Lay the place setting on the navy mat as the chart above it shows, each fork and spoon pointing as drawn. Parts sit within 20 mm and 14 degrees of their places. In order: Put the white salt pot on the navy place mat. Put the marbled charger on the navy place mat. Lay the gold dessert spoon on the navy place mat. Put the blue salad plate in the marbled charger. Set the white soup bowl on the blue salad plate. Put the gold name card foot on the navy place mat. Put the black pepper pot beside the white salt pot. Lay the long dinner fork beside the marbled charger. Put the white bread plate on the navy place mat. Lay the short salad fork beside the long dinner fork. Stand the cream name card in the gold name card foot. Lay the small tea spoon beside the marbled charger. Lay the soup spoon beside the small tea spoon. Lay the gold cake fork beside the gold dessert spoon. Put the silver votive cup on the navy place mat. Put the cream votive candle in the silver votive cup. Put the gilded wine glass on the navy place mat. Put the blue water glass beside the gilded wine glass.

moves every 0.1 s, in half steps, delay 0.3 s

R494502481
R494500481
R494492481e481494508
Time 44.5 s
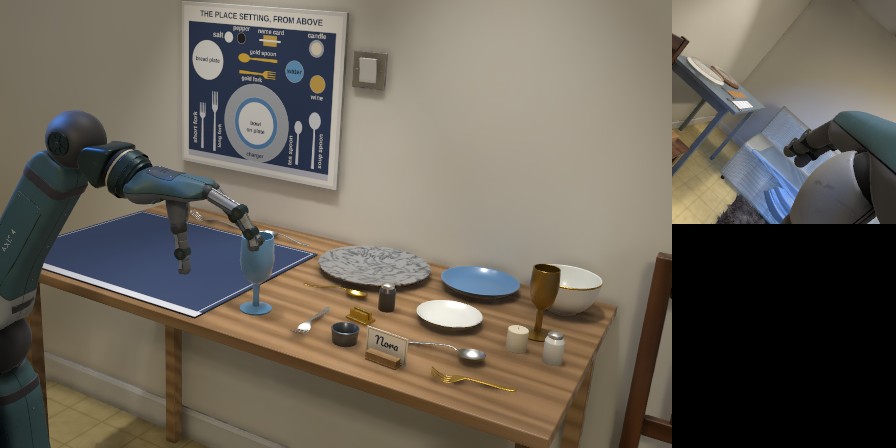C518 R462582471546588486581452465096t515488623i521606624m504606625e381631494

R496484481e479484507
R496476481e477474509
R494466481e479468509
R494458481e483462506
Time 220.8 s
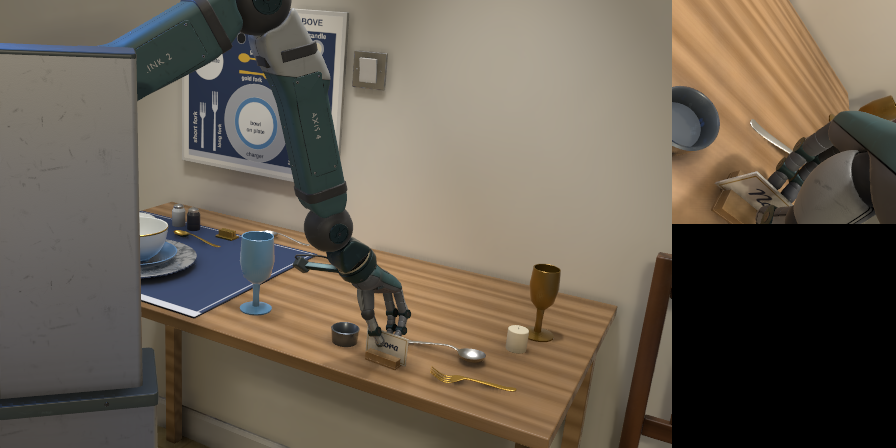C518 R526637529519596481572500570013t516533624i521562625m504560625e470503499

Rt499503500i500497500m500495500
Rt500503501i500496501m500496500
Rt500504500m500499499
Rt500499500i500495500
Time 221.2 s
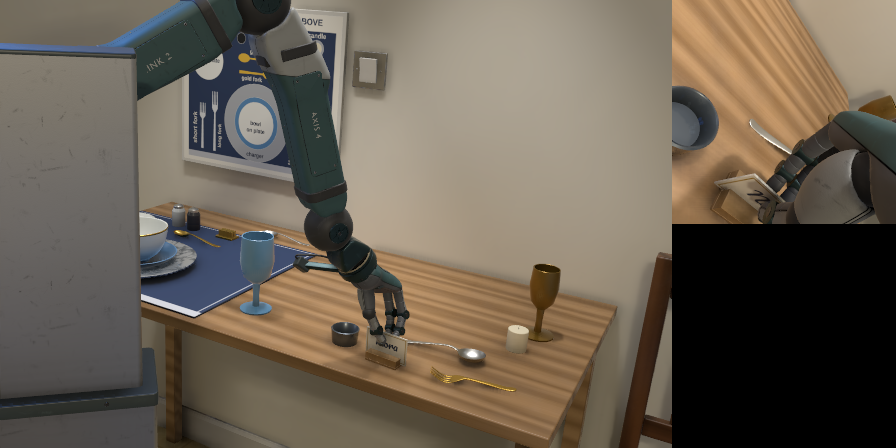C518 R526636529519596481572500570004t515536624i521558625m504553626e470503499

R509498477t500503499i500497499m500498499
R509488477t501508497i500495497m501496499
R509478477t501513496i500493497m501495499
R509470477t501513495m500495498
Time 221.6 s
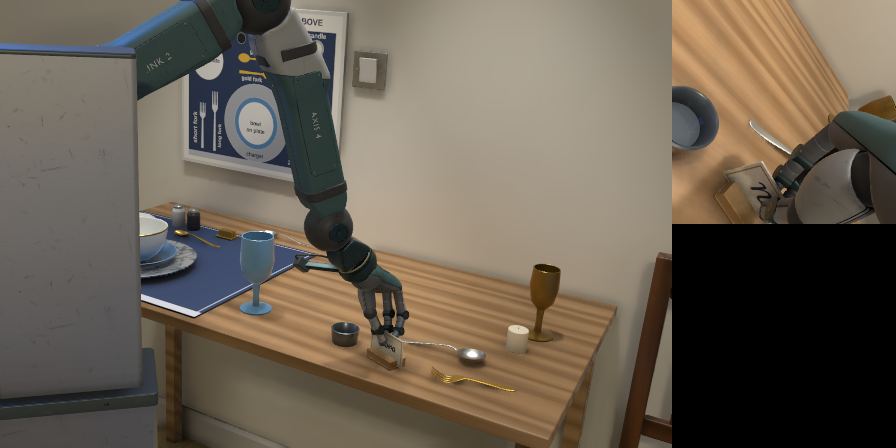C518 R526636529519596481572500570001t515537625i521554626m504552625e470503499

R511468477t501512496
R511478477i499493497m500495497
hold
hold
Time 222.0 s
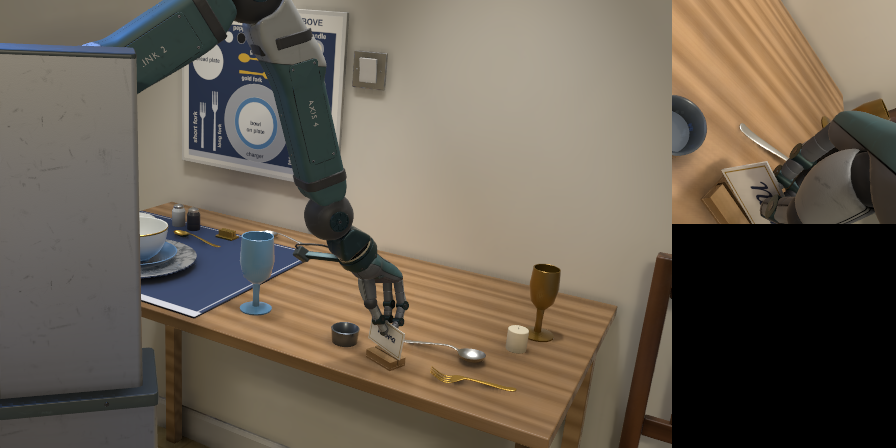C518 R526631529519596481572500570000t515540624i522553625m504551625e468499498

hold
R509480481
R506458487
R496446512504494503500
R489444539505492505500
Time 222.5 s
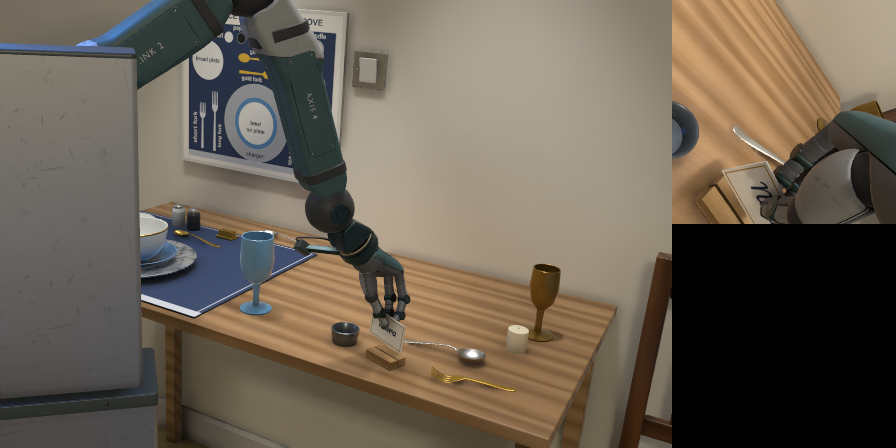C518 R526629529519596481572500570000t515540624i521552625m504551625e467497497

R482460564507490507500
R476480577507488509500
R475492583509488509500
R475494585509490509500
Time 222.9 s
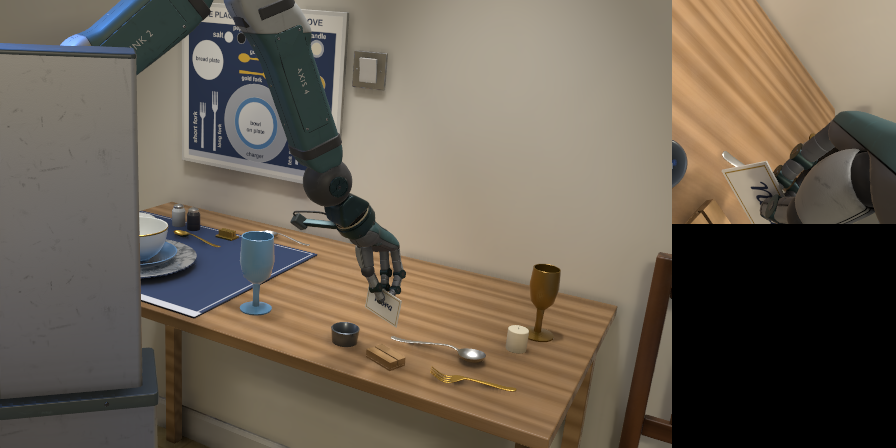C518 R523617538518597484569500572000t515540624i521552625m504551625e457489499

R475496585507490509500
R477496582507488507500
R484496562505490505500
R491498539503494504500
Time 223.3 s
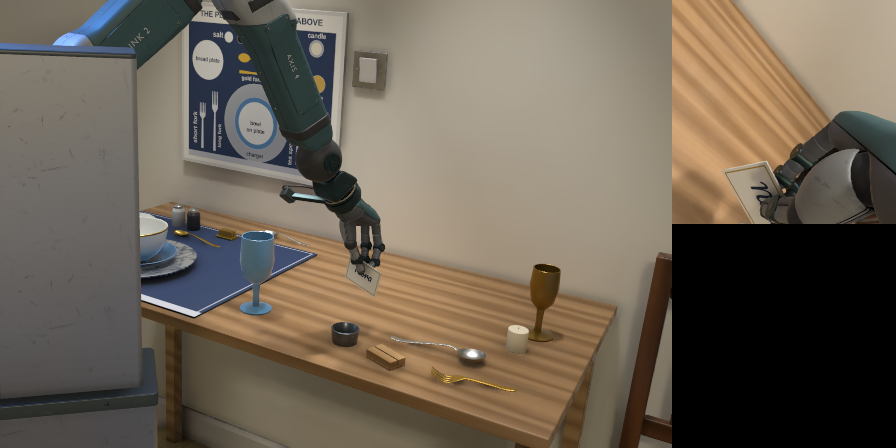C518 R516615558513598488564500576000t515540624i521552625m504551625e454490505

R500500512503496504500
R509500495
hold
hold
